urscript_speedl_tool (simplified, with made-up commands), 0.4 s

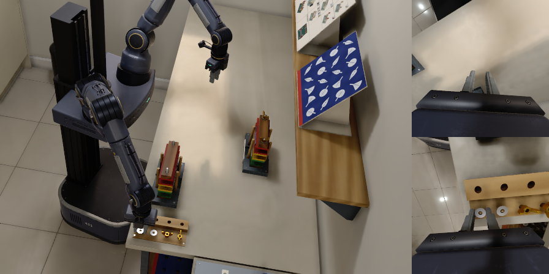R -55 1510 923, 0 100 0, 99 0 -12, 25. L 203 1293 1590, 0 100 0, 60 0 80, 24. Base. Camera 1535, 9 72 68, 99 -13 0

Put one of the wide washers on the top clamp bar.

right: speedl(in_tool([0.054, 0.009, -0.101, -0.01, -0.01, -0.14]), a=5)
right: rq_move(222)
left: speedl(in_tool([0.000, -0.001, 0.000, 0.00, 0.00, 0.00]), a=5)
left: rq_move(200)
set_base([0.000, 0.000, 0.000])
